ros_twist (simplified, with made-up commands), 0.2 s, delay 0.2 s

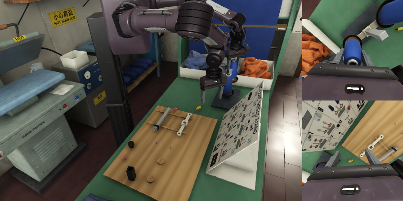R 427 -200 201, 0 0 -100, -94 -34 0, 80. L 624 148 190, 0 -2 -100, -94 -34 0, 52. Base. Camera 235 -997 756, -11 82 -57, 99 7 -9

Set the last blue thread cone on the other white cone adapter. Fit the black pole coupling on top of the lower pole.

right_twist: {linear: {x: 0.000, y: 0.000, z: 0.000}, angular: {x: 0.00, y: 0.00, z: 0.00}}
right_gripper: {position: 0.080}
left_twist: {linear: {x: -0.001, y: -0.001, z: -0.004}, angular: {x: 0.00, y: 0.00, z: 0.00}}
left_gripper: {position: 0.043}
cmd_vel: {linear: {x: 0.000, y: 0.000}, angular: {z: 0.00}}
